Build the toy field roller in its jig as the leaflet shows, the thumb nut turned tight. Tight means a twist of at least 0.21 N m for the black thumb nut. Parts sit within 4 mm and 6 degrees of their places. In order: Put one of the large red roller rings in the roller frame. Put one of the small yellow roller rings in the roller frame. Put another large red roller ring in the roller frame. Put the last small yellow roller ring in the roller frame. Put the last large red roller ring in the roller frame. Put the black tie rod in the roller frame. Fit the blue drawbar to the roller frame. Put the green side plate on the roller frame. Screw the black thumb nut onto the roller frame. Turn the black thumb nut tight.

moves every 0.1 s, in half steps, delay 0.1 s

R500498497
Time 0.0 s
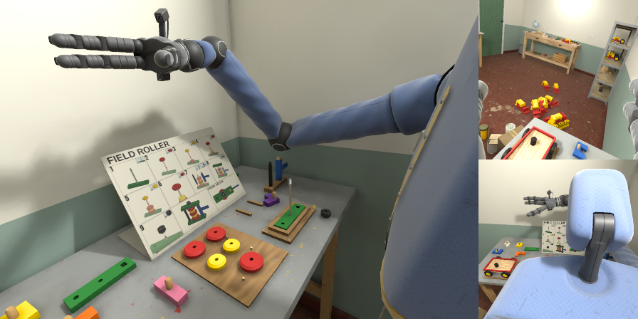C519 R450487347474507404404485525152t500408677i515590678m485590678e540555473

B498502497
B494508490
R501498493 B488517481
B482525471
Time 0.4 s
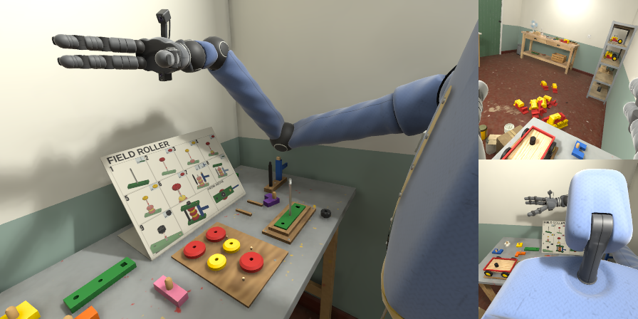C519 R450487348472507404405485527152t500408677i515590678m485590678e542555472

B477532462
B473539454
B469545447
B465550442
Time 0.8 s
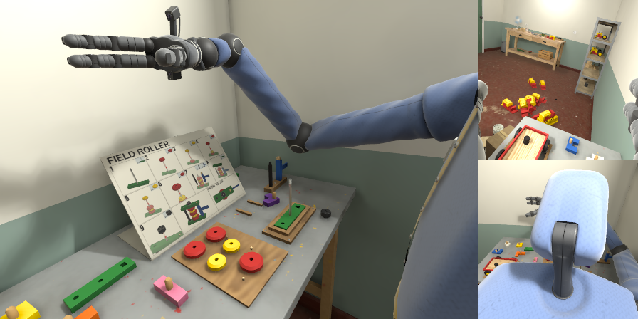C519 R452487348460507409409485538152t500408677i515590678m485590678e557555462

B463554438
B462557435
B462557435
B462555436
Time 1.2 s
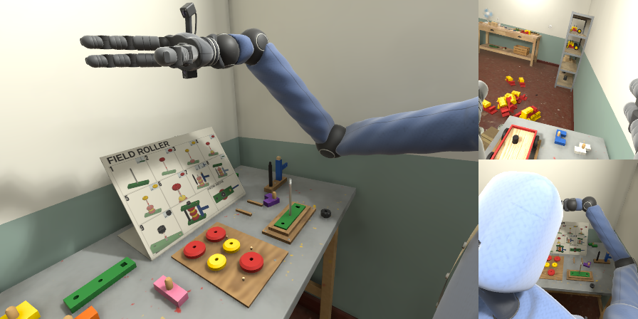C519 R455487349444507418418485555152t500408677i515590678m485590678e579555442

B463554438
B466550442
B469546447
B473540454
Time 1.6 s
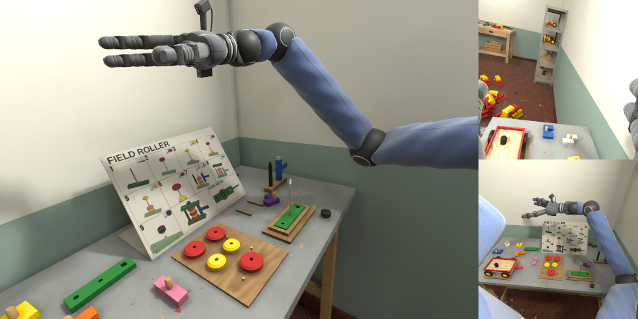C519 R459487349430507429429485569152t500408677i515590678m485590678e598555417

B477533462
B482525471
B488517480
B494508490
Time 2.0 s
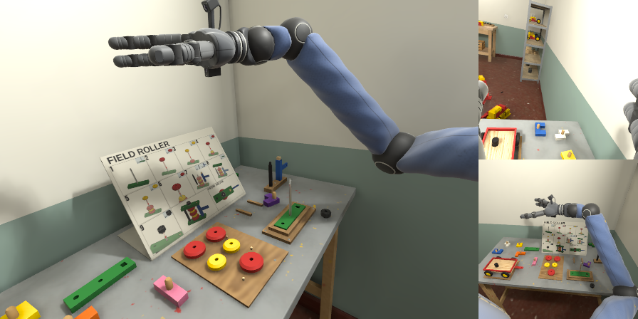C519 R460487349423507437437485576152t500408677i515590678m485590678e607555400

hold
hold
hold
hold
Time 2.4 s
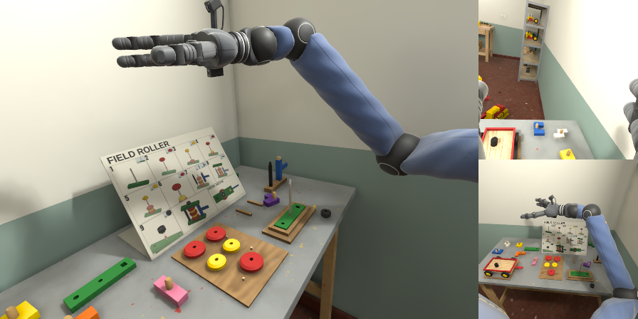C519 R461487350422507438438485577152t500408677i515590678m485590678e608555398

hold
hold
hold
R488510475526494510500t500501500i500499500m500499500
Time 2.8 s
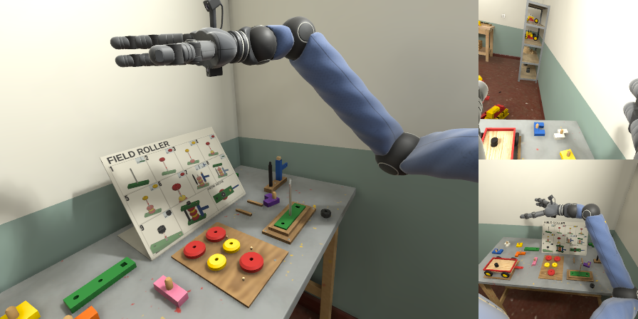C519 R461487349422507438437485577152t500408677i515590678m485590678e608555398

R478522450552486523500t500510500i500490500m500490500
R475530439565482530500t500512500i500488500m500488500
R476536440567480531500t500511499i500489499m500489499
R479540446568476532500t500508499i500490499m500490499
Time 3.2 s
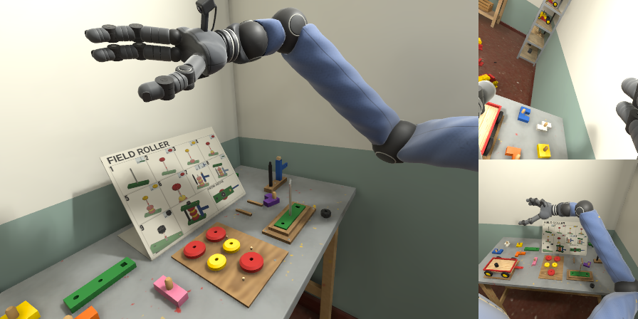C519 R457493340426518435436448557138t500419677i515579679m485579679e606547400

R482542448568474532500t500507500i500489500m500489500
R485544454567472531500t500506500i500488500m500488500e495422512
R487548455567470531500t500506500i500488500m500488500
R490550461564468531500t500507500i500488500m500488500
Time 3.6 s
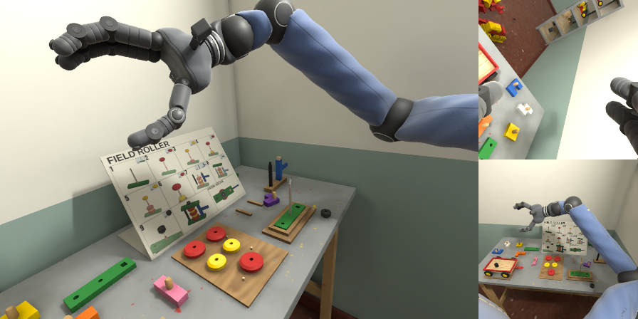C519 R453503329433534434447416510117t500427677i515566678m485566678e603532402

R493552464564464531500t500508500i500488500m500488500
R496552469562462530500t500508500i500488500m500488500
R497552473561460531500t500509500i500488500m500488500
R500554479559456530500t500509500i500495500m500495500
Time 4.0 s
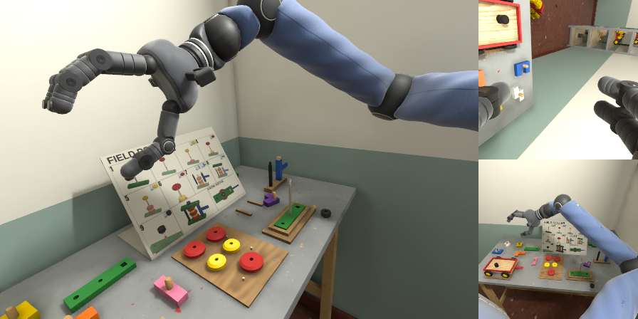C519 R452515322441550437473414457093t500436677i515552678m485552678e600517403

R504556484559454527500t500510500i500495500m500495500e491422498
R507556490558452526500t500510500e491422495
R511556494555450526500t500510500e494424492
R513556501554448524500t500503500i500495500m500495500
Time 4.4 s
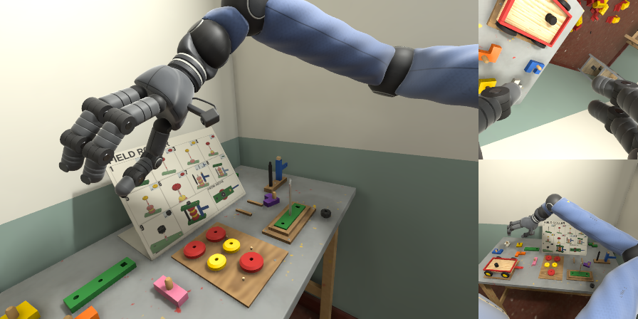C519 R454528320450565442512439421076t500448677i515546678m485546678e598501402

R515554508554446524500t500502500i500499500m500499500
R517554511552444520500t500502500
R521554516550442519500t500502500i500502500m500502500
R524552522549440518500
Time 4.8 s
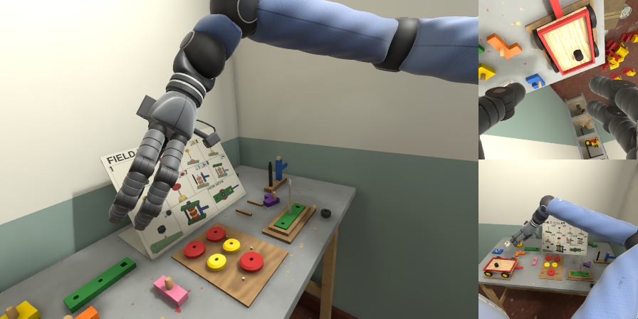C519 R458541322460578451554477419070t500452677i515544678m485544678e596486400

R527550527546438515500
R530546533545436514500
R534544537543434512500e495426473
R537540542541432508500
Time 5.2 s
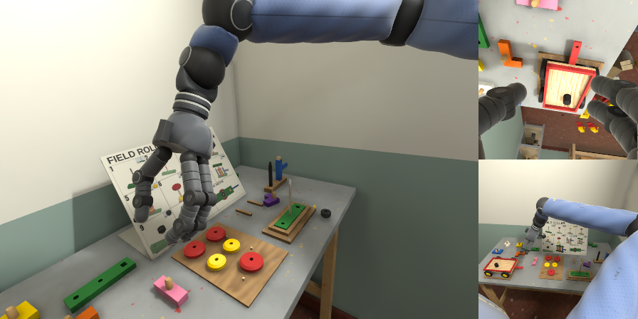C519 R465552330470588463587509451070t500453677i515545678m485545678e595472396

R539536546540432507500
R542534552537430504500
R546530556536430503500
R548524560534428498500
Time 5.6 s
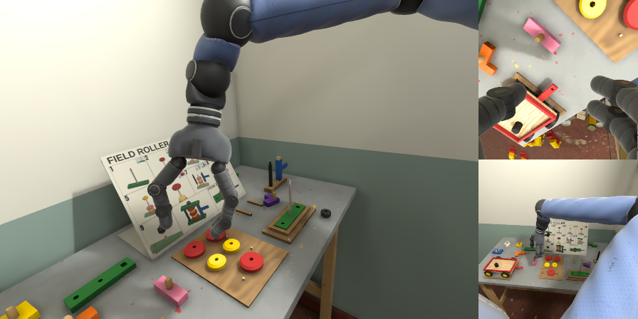C519 R474561341482595476598520506071t500453677i515545678m485545678e594456389

R553520564531428496500e491428459
R554514565528428493500
R557508565525428490500
R549502556521440489500
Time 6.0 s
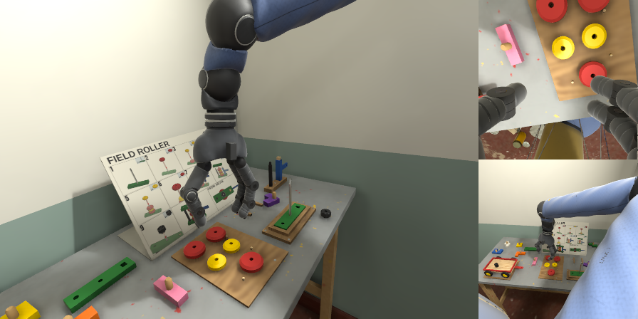C519 R486565356493599491580511559071t500453677i515545678m485545678e594442382

R536498544517456491500
R519498523508476494500
R505498507503492497500
R500500500
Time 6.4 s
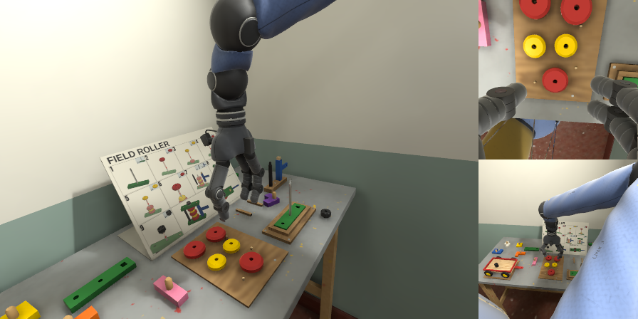C519 R494565364500600498561501579071t500453677i515545678m485546678e594433376

hold
hold
hold
R497496494
hold
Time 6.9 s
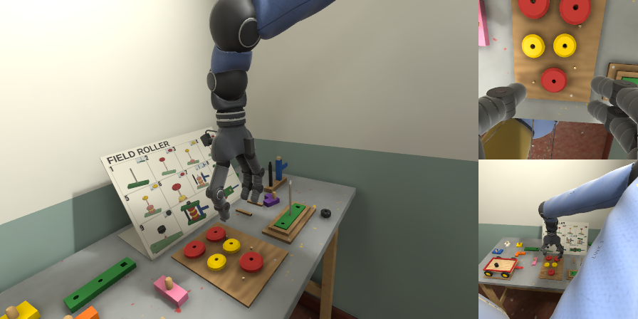C519 R494565364500600499561501579071t500453677i515545678m485546678e594433376

hold
R498498496
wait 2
R499476499
R500456497
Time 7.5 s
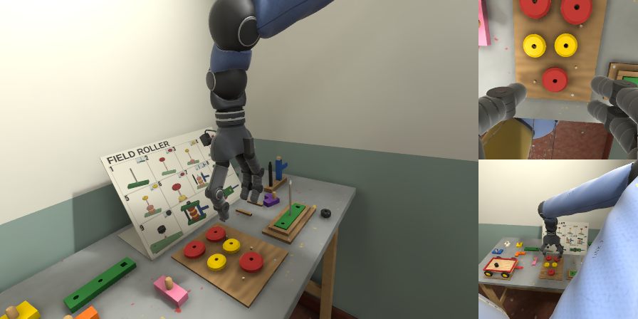C519 R493565364500600499561501579071t500453677i515545678m485546678e593433376

R504464493501506501500
R505490488501514499500
R509526487501518499500
R511556485500522500500e494534522
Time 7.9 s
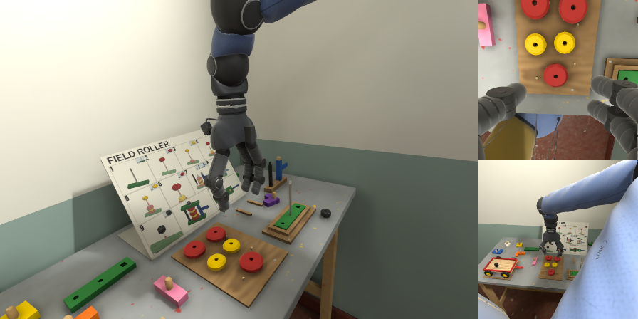C519 R494559363500600500565500576071t500453677i515545678m485546678e596430374

R515576484500526500500
R515582481500528500500
R513570482501524501500
R512550487501516501500
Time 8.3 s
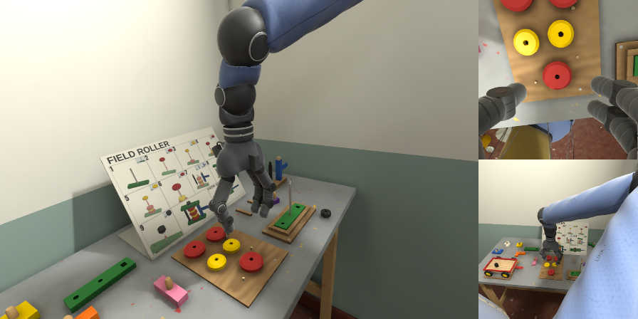C519 R497574360500600500578500563071t500453677i515545678m485546678e594439380

R507526493501508499500
hold
R497498497500500500500
hold
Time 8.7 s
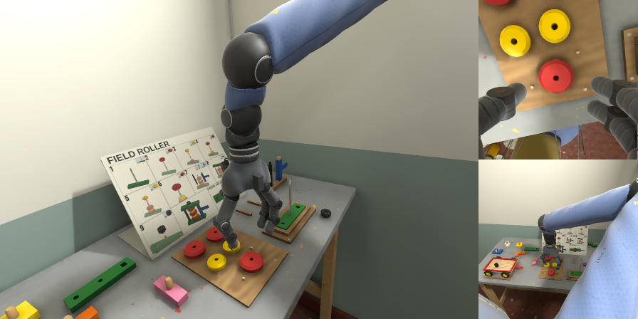C519 R499582359500600500582500557071t500453677i515545678m485546678e592444383

hold
hold
R498516496500514500500
R500532494500528500500
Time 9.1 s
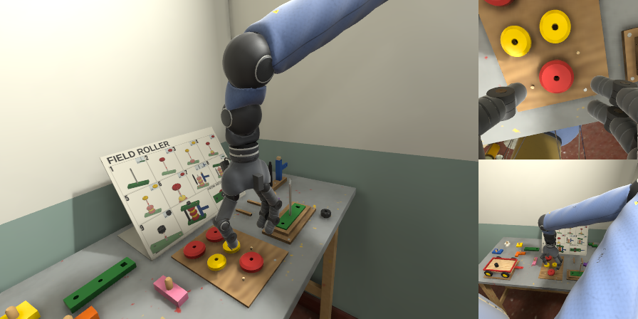C519 R499581359500600500582500557071t500453677i515545678m485546678e593444383

R501538496500534500500
R501536496500532500500
R500536494500526500500
R498534496500520500500e488528510
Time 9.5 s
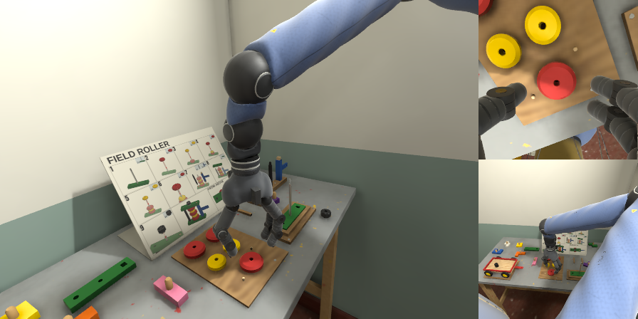C519 R499589358500600500593500537071t500453677i515545678m485546678e591452386

R498536496
R499536499
R500536497
R500530497
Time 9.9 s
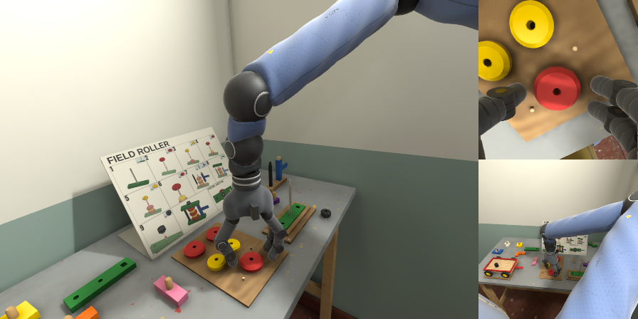C519 R499598358500600499596500528071t500453677i515545678m485546678e589457388

R499516499
hold
hold
R499508499i500500501
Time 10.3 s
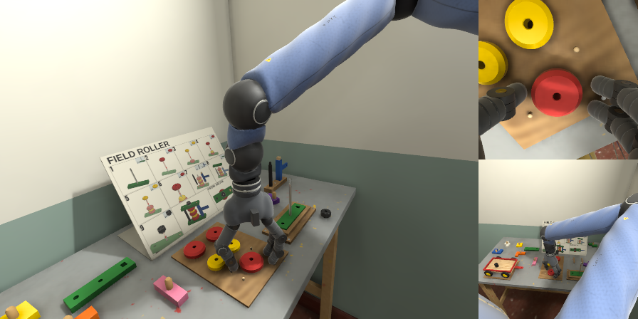C519 R499600358500600500596500528071t500453676i515546677m485546677e587459389

R499504499
Rm500499501
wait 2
R500504500t500505500i500495500m500495500
hold
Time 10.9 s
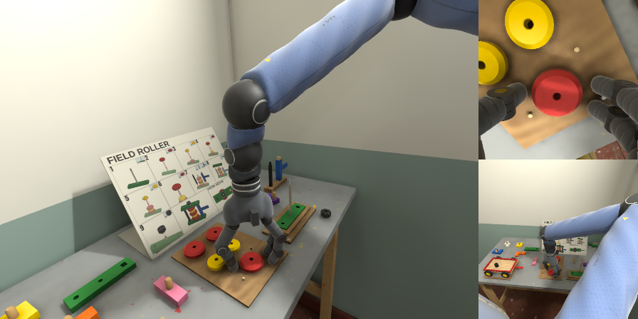C519 R499600358501600500596499528070t500453677i515546678m485546678e587459389

hold
Rt500505500i500495500m500495500
Rt500505500m500495500
Rt500505500i500495500
Rt500505500i500495500m500495500
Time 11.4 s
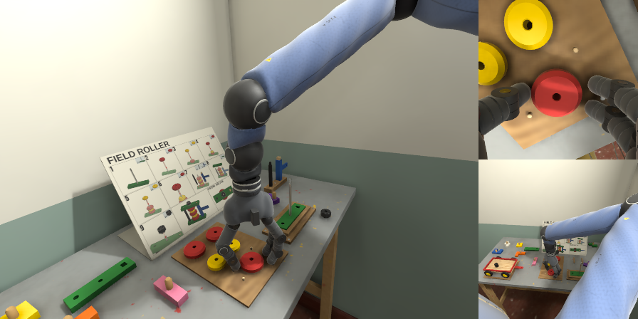C519 R499600358500600500596500528062t500458677i515542678m485542678e588459389

Rt500505500m500495500
R500504497t500505500i500495500
Rt500506500i500495500m500495500
Rm500495500
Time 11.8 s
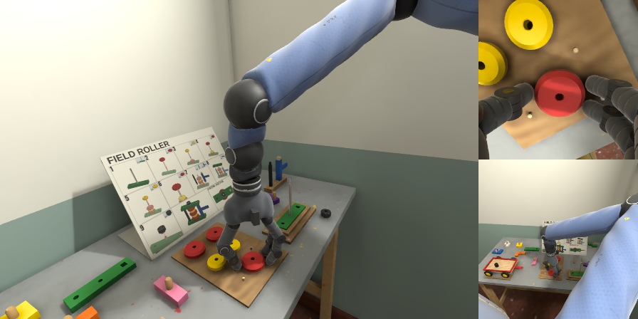C519 R499600358500600500596500528056t500461677i515539678m485539678e588459389

Rt500506500i500495500m500495500
Rt500501499i500500501m500500501
Rt500509498i500495499m500495499
Rt500517496i500489498m500489498
Rt500522493i500484496m500484496
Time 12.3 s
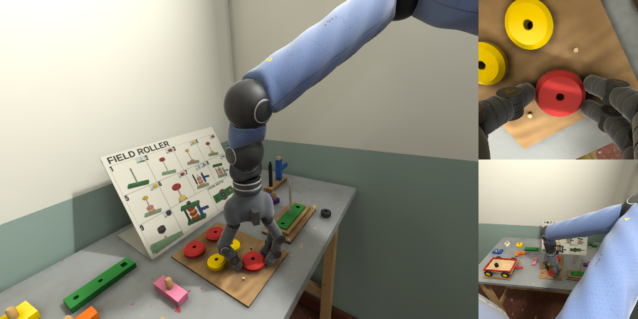C519 R499600358500600500596500528052t500463677i515537678m485537678e588459389

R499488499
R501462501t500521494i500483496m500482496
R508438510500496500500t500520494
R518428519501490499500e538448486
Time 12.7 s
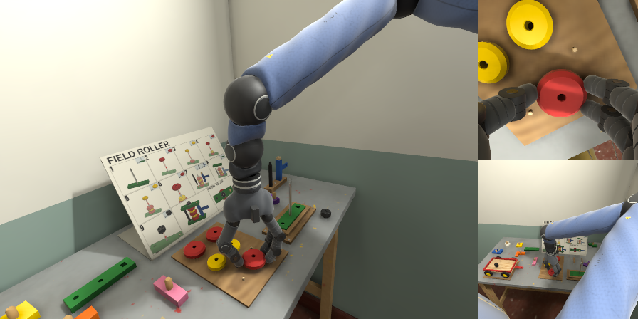C519 R500597358500600500596500528049t500466676i515537678m485537678e590457388

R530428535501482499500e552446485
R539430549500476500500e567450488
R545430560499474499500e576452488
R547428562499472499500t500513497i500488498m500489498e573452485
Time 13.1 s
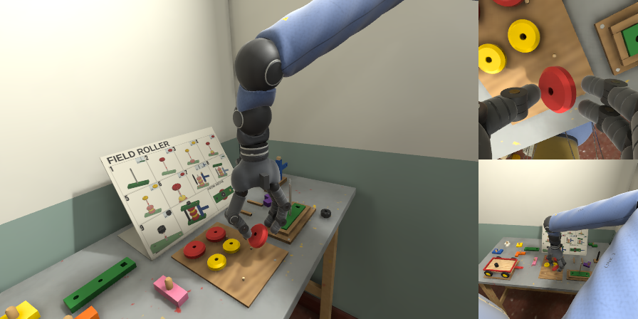C519 R506581366500600500592500540027t500478673i515528676m485527676e601445385

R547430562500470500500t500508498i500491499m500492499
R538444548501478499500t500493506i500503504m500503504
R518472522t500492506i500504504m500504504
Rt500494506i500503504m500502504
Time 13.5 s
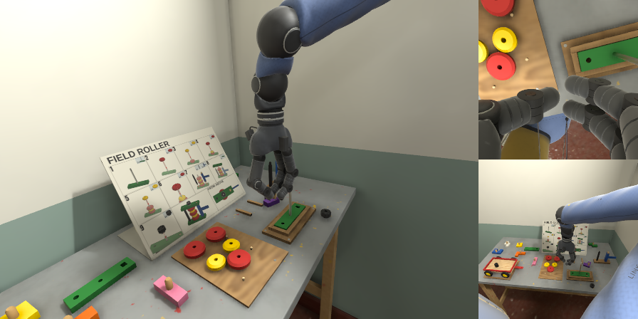C519 R516567378500600500582500557006t500489671i515517674m485517675e616435382

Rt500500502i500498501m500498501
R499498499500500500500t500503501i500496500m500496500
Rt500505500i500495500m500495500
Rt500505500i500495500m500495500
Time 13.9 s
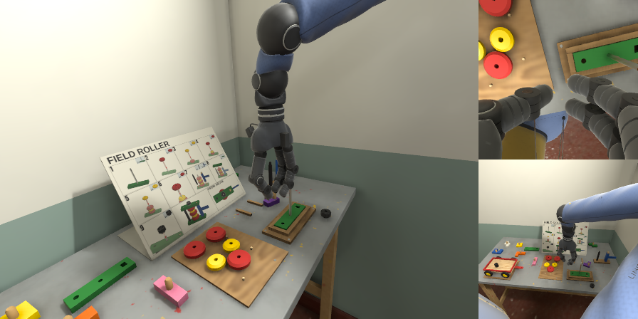C519 R516567379500600500582500558014t500483677i515519678m485519678e616435381

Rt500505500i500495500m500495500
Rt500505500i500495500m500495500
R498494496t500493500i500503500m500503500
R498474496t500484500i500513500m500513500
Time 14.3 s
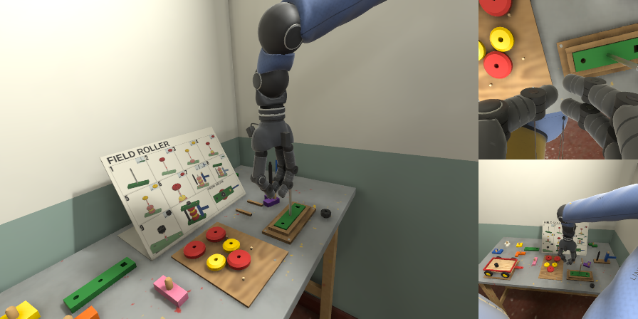C519 R516567379500600500582500558002t500489677i515513678m485513678e617435381

R494454497500498500500t500476500i500520500m500519500
R480456495500490500500t500474500i500521500m500525500
R460472491500480500500t500480500i500521500m500521500
R440500489500468500500i500514500
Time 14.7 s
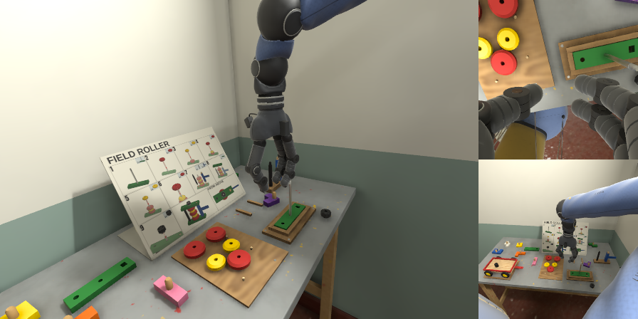C519 R515559379500600500580500560041t500467677i515530678m485530678e617431379

R429526489500458500500t500495500
R420542487500450500500e411516494
R414546484501446501500
R411548481501446501500
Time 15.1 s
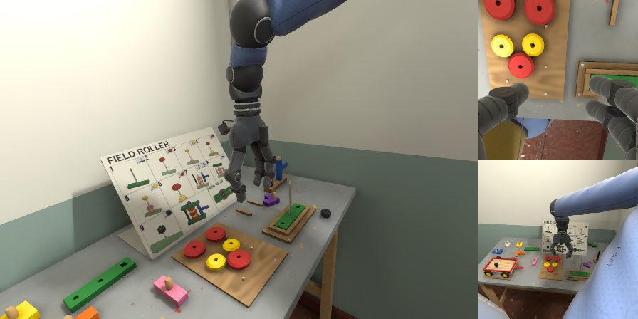C519 R500564377500600499558500581066t500455677i515543678m485544678e601432377

R410548483501448501500
R409548484500446503500
R411548484500446503500
R416546485501450501500
